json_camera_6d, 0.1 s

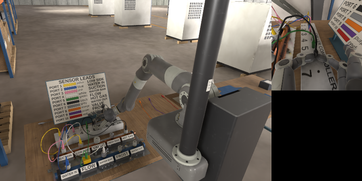R -292 237 1343, -85 53 5, -24 -47 85, 7, tips 0 -19 158, 30 95 177, 0 11 161, -30 95 176. Base. Camera 898, 3 -89 -45
{"arm": {"position": [-0.292, 0.237, 1.343], "rotation": [-0.468, -0.712, -0.524, -0.243, -0.467, 0.850], "gripper": 0.007, "thumb": [0.000, -0.019, 0.158], "index": [0.030, 0.095, 0.177], "middle": [0.000, 0.011, 0.161], "ring": [-0.030, 0.095, 0.176]}, "base": [0.000, 0.000, 0.000]}

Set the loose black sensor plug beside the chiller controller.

{"arm": {"position": [-0.292, 0.239, 1.343], "rotation": [-0.469, -0.712, -0.523, -0.243, -0.465, 0.851], "gripper": 0.015, "thumb": [0.000, -0.024, 0.158], "index": [0.030, 0.099, 0.175], "middle": [0.000, 0.017, 0.161], "ring": [-0.030, 0.099, 0.174]}, "base": [0.000, 0.000, 0.000]}
